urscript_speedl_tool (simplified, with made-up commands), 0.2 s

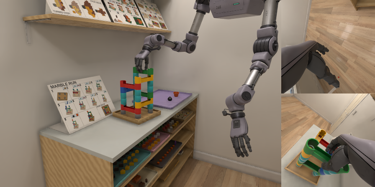R 16 170 1347, 0 100 -1, -62 -1 -78, 39, tips 15 19 124, 23 74 126, 5 74 126, -11 41 64, -27 37 58. L 499 478 860, 53 84 -12, 64 -31 70, 96, tips 15 12 123, 26 -105 124, 5 -106 125, -16 -106 122, -40 -102 103. Base. Camera 1224, 0 24 97, 100 0 0

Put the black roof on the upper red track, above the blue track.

right: speedl(in_tool([-0.002, -0.036, -0.107, 0.00, 0.00, 0.17]), a=5)
right: rq_move(128)
right: set_thumb([0.000, -0.023, 0.000])
right: set_index([-0.001, 0.023, 0.000])
right: set_middle([0.000, 0.027, 0.000])
right: set_ring([0.000, 0.000, 0.000])
right: set_little([-0.001, -0.002, 0.005])
left: speedl(in_tool([0.000, 0.000, 0.000, 0.00, 0.00, 0.00]), a=5)
left: rq_move(0)
left: set_thumb([0.000, 0.000, 0.000])
left: set_index([0.000, 0.000, 0.000])
left: set_middle([0.000, 0.000, 0.000])
left: set_ring([0.000, 0.000, 0.000])
left: set_little([0.000, 0.000, 0.000])
set_base([0.000, 0.000, 0.00])
